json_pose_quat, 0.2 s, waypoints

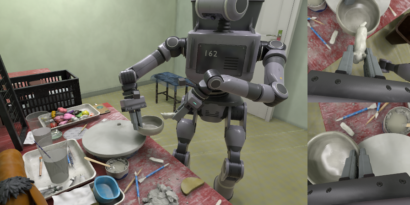R 511 -303 135, 28 29 -91, 73 -68 1, 9. L 449 -149 180, 2 -60 -80, -99 -9 5, 26. Camera 1235 -35 586, -88 -24 -41, -27 96 1
{"right": {"position": [0.511, -0.303, 0.135], "rotation": [0.078, -0.896, -0.393, -0.192], "gripper": 0.009}, "left": {"position": [0.449, -0.149, 0.180], "rotation": [0.229, 0.707, -0.633, 0.218], "gripper": 0.026}}

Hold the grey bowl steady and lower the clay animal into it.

{"right": {"position": [0.503, -0.267, 0.135], "rotation": [0.083, -0.887, -0.414, -0.189], "gripper": 0.006}, "left": {"rotation": [0.229, 0.707, -0.632, 0.219], "gripper": 0.025}}
